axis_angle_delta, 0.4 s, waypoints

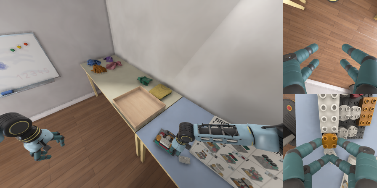R 354 -218 88, 2 -1 -100, 76 -64 3, 24, tips 19 -20 130, 19 20 130, -19 4 125, -19 -5 126. L 328 420 222, 1 0 -100, -86 51 -1, 45, tips 18 31 131, 19 -30 131, -19 -31 131, -19 30 131. Base. Camera 136 -2 740, 74 -2 -67, -3 -100 0

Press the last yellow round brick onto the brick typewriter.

right position: 0.0 0.0 -0.6; rotation: -0.70 0.70 0.14 0.3; gripper: 0.9; thumb: 0.0 3.0 -1.5; index: -0.2 -4.5 -3.3; middle: 0.0 -2.8 -2.2; ring: 0.0 2.9 -2.3
left position: 0.1 0.0 0.0; gripper: 4.5; thumb: 0.0 0.0 0.0; index: 0.0 0.0 0.0; middle: 0.0 0.0 0.0; ring: 0.0 -0.1 0.0
base: 0.0 0.0 0.0
